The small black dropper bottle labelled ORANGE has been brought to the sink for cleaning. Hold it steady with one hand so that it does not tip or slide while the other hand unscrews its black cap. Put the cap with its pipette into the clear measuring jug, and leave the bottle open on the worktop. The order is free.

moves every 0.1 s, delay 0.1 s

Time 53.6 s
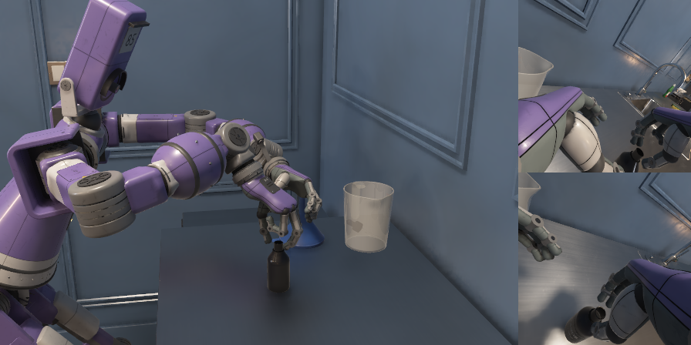C518 R508623505500600500589500454030t515524624i524569625m506569626r490540566e433586464 L516616531476545414404500527070t515496625i521411625m504411625r488410622e456593637

R500504500
hold
hold
Rt500502500i500498500m501497500
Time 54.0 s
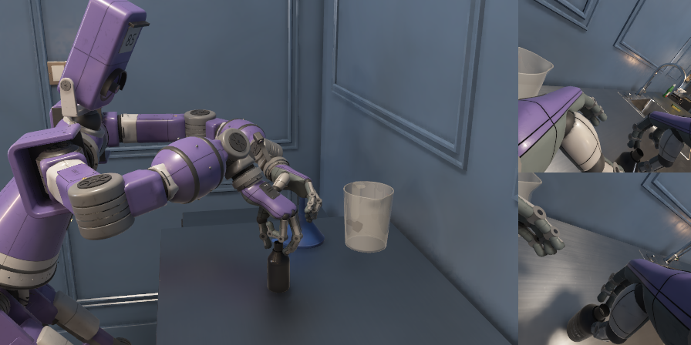C518 R508625505500600500589500454030t515524624i524569625m506569626r490540566e432587464 L516616531476545414404500527070t515496625i521411625m504411625r488410622e456593637

Rt500505500i500496500m501495500
Ri500496500m500495500
Rt500504500i500496500m500494500
Rt500504500i500496500m500494500
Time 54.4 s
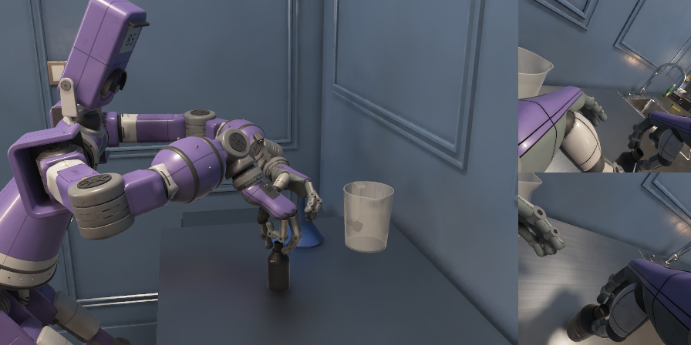C518 R508625505500600500589500454024t515527624i524566625m507566626r490540566e432587464 L516616531476545414404500527070t515496625i521411625m504411625r488410622e456593637

Rt500504500i500496500m500494500
Rt500504500i500495500m500494500
Rt500499500i500495500m500499499
Ri500495500
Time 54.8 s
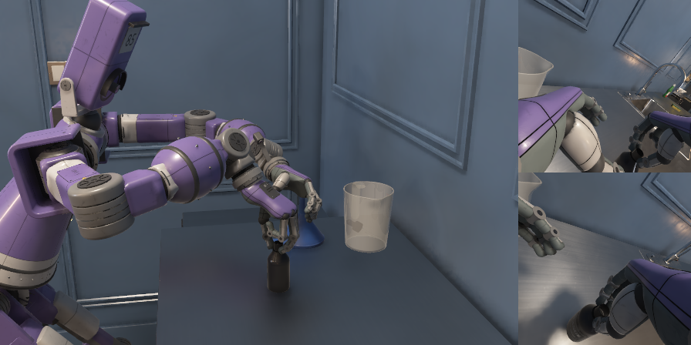C518 R508625505500600500589500454015t515531624i524562625m507560626r490540566e432587464 L516616531476545414404500527070t515496625i521411625m504411625r488410622e456593637

Rt500505499i499499500m500496499
Rt501512497i499498498m499494498r500500498
Rr500500497
Rt501511497i499497499m500494498r500500497
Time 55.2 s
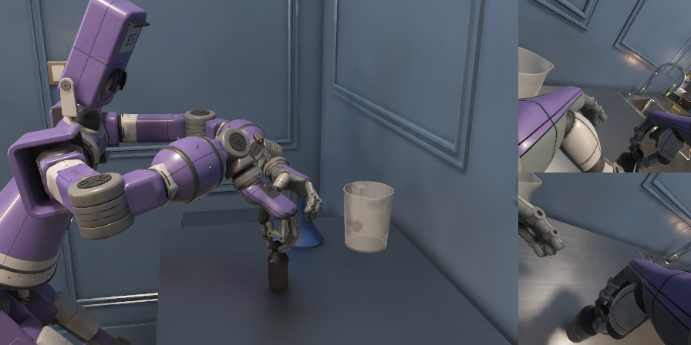C518 R508625505500600500589500454013t515531625i524559625m506558626r490540566e432587464 L516616531476545414404500527070t515496625i521411625m504411625r488410622e456593637

Rt501511497i499496499m500494498r500500497
Ri499495499r500500497
Rt501512497i499494498m500493497r500500497
Rt501513496r500500497
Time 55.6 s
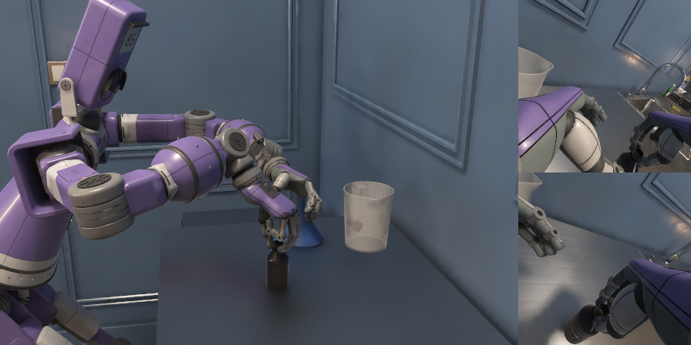C518 R508625505500600500589500454012t515532624i524560625m506557626r490541562e432587464 L515616531476545414404500527070t515496625i521411625m504411625r488410622e456593637

R500500500t501515496i499493498m499492497r500501497
R500497500i499494498m499492496r500501497
R501493499
R503487497i499493497r500501498
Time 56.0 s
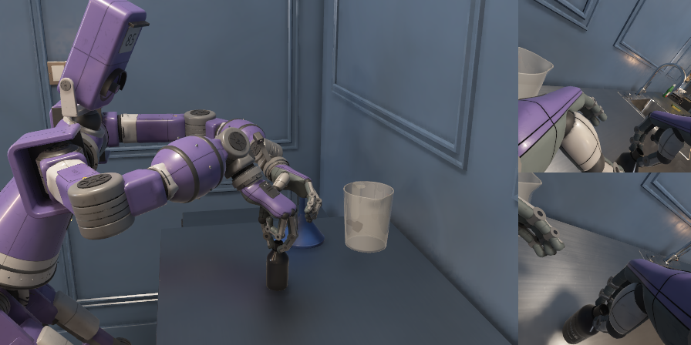C518 R508624505500600500589500454011t515533624i524560625m506557626r490541558e432587464 L516616531476545414404500527070t515496625i521411625m504411625r488410622e456593637

R505483493
R510485485
R516490477
R520495470
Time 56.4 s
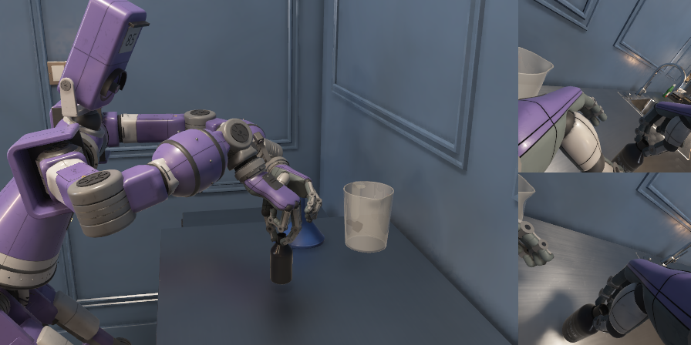C518 R510619502500600500589500454010t515533624i524560625m506556625r490542556e433586464 L516616531476545414404500527070t515496625i521411625m504411625r488410622e456593637

R522498467
R523499466e501499502
R523499466e503498502
R522499469e505497504
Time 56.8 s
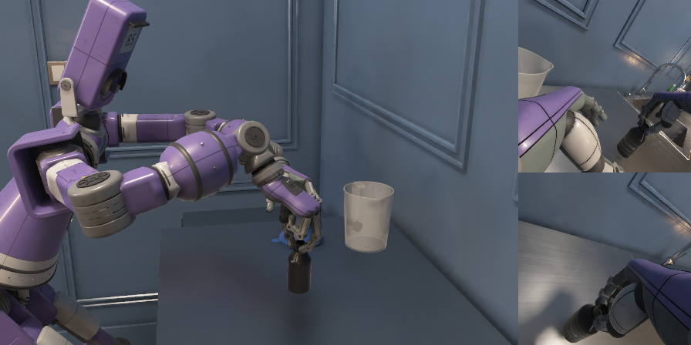C518 R520618489499600500589501454010t515533624i524560625m506556625r490542556e433586464 L516616531476545414404500527070t515496625i521411625m504411625r488410622e456593637

R520501472
R516505478
R511510483
R506513490
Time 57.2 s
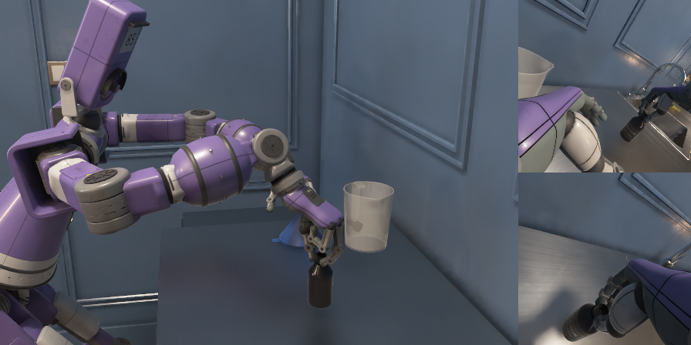C518 R528619477499600500589501454010t515533625i524560625m506556625r490542556e435585466 L516616531476545414404500527070t515496625i521411625m504411625r488410622e456593637

R503513496
R501510499
R500506500t500514495i498493498r500501500
hold
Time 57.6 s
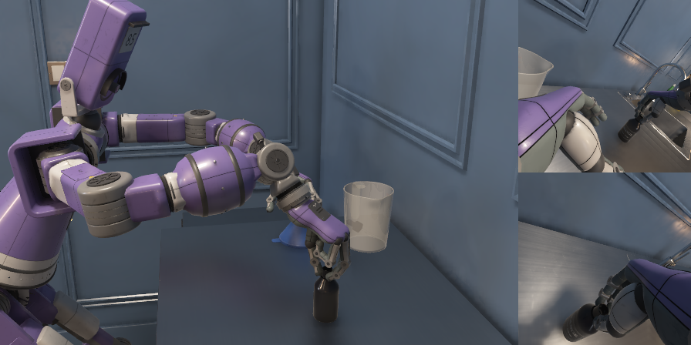C518 R530624474500600500589500454010t515533624i524560625m506556625r490542556e435587466 L516616531476545414404500527070t515496625i521411625m504411625r488410622e456593637

hold
hold
R500501500t500507498i499496499m500497498
Rt501500500i501500500m500500501
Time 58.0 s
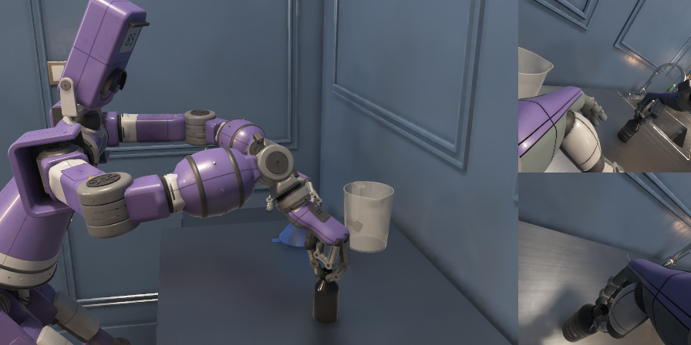C518 R530625474500600500589500454010t515533624i524560625m506556625r490543556e435587466 L516616531476545414404500527070t515496625i521411625m504411625r488410622e456593637

Rt500499500i500501500m500501500
Rt500499500i500502500m500502500
Rt500498500i499503500
Rt500498500i500503500m500503500
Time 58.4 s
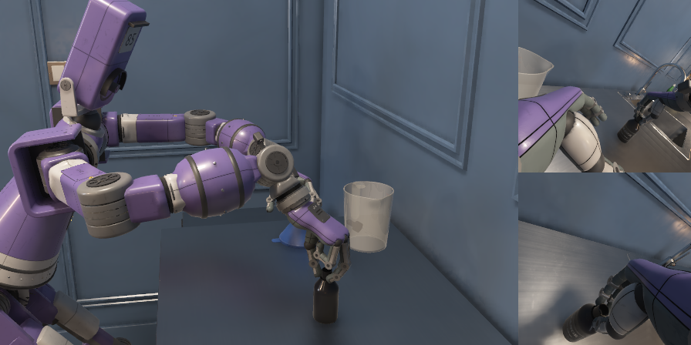C518 R530625474500600500589500454014t516530624i524561625m506557625r490543556e435587466 L516616531476545414404500527070t515496625i521411625m504411625r488410622e456593637

Rt500493500i500508500m500511500r500498504
Rt500492500i500508500m500512500r500497506
Rt500494500r500497507
Rt500498500m500504500r500499506
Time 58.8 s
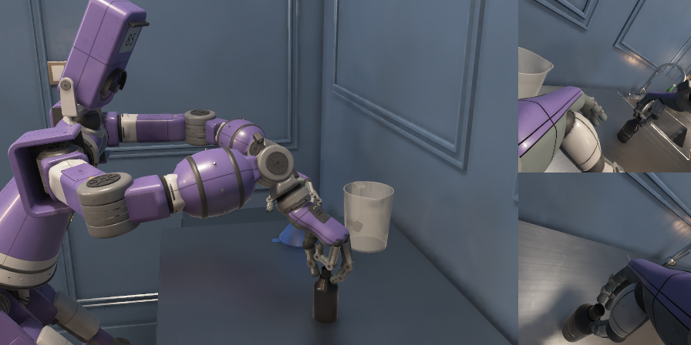C518 R530625474500600500589500454029t515524624i524569625m506567625r490541559e435587466 L516616531476545414404500527070t515496625i521411625m504411625r488410622e456593637

hold
hold
R500497500r500500501
R500492500
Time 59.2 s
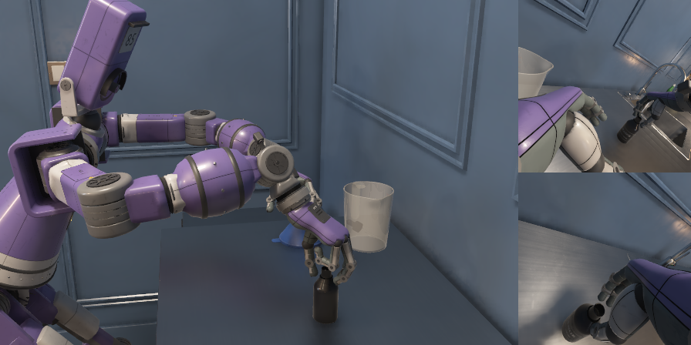C518 R530625474500600500589500454034t515522624i524571625m506571625r490540565e435587466 L516616531476545414404500527070t515496625i521411625m504411625r488410622e456593637

R499484500
R498476501500500499500
R494469503498500496500
R488464506496500492500
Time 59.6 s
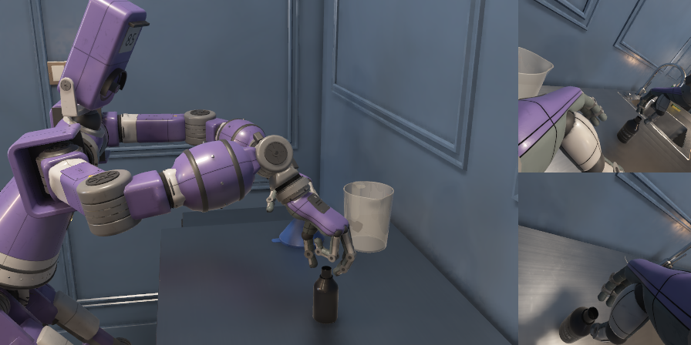C518 R529619474500600500589500454034t515522624i524571625m506571625r490540566e436586466 L516616531476545414404500527070t515496625i521411625m504411625r488410622e456593637

R483463507495500489500
R480466508494500488500
R481472507494500489500
R485478507495500491500
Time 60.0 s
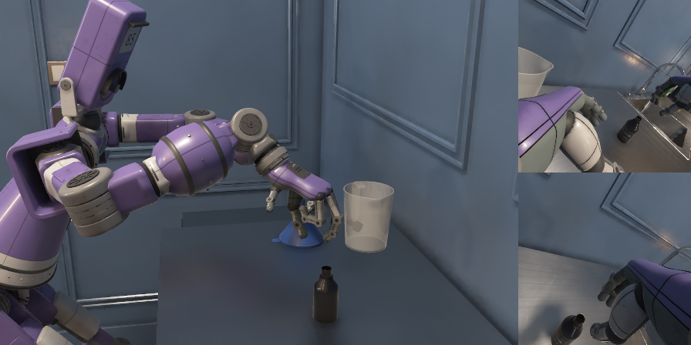C518 R523604477515599493587483454034t515522624i524571625m506571625r490540566e429585462 L515616531476545414404500527070t515496625i521411625m504411625r488410622e456593637

R488483505496500493500
R491487504497500494500
R494491502498500496500
hold
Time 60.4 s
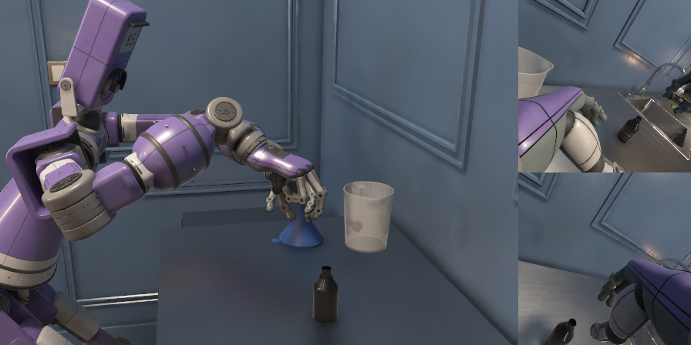C518 R518596478526596486585470456034t515522624i524571625m506571625r490540566e424585460 L516616531476545414404500527070t515496625i521411625m504411625r488410622e456593637

hold
hold
hold
hold
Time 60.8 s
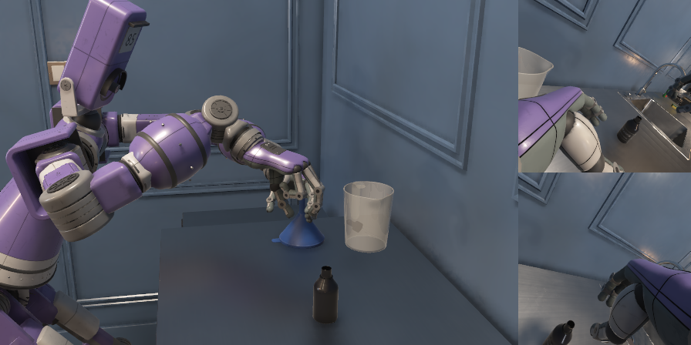C518 R518595479528595486584469456034t515522624i524571625m506571625r490540566e424585459 L516616531476545414404500527070t515496625i521411625m504411625r488410622e456593637

hold
hold
hold
hold
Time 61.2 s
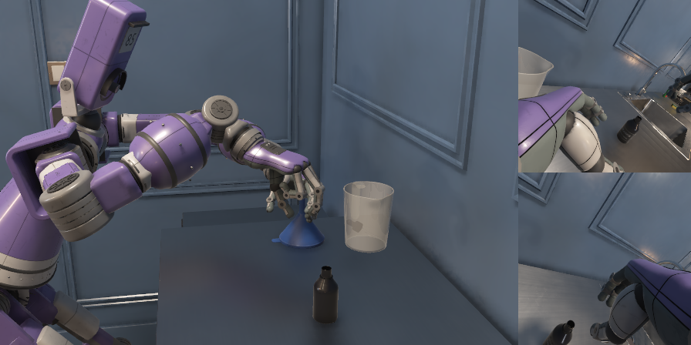C518 R518595479528595486584469456034t515522624i524571625m506571625r490540566e424585459 L516616531476545414404500527070t515496625i521411625m504411625r488410622e456593637

hold
hold
hold
hold
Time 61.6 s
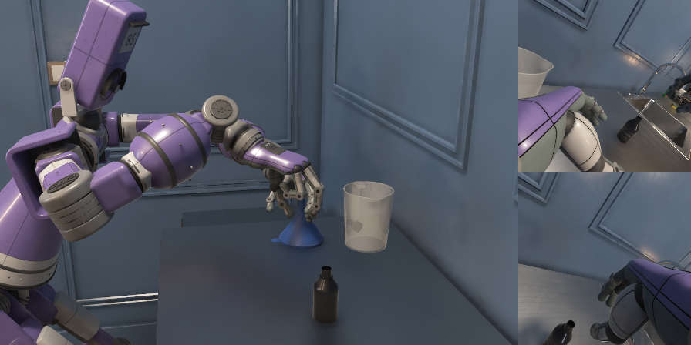C518 R518595479527595486584469456034t515522624i524571625m506571625r490540566e424585459 L516616531476545414404500527070t515496625i521411625m504411625r488410622e456593637

hold
hold
hold
hold
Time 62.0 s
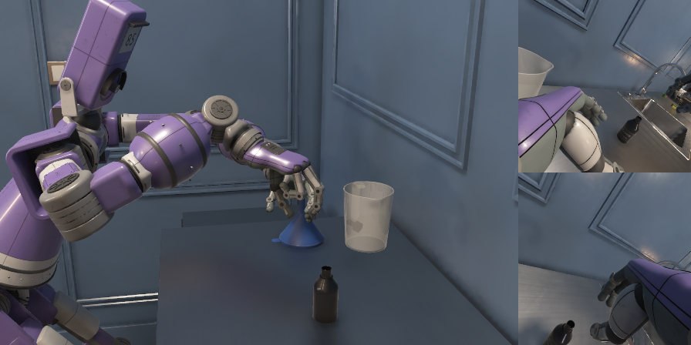C518 R518595479528595486584469456034t515522624i524571625m506571625r490540566e424585459 L516616531476545414404500527070t515496625i521411625m504411625r488410622e456593637

done
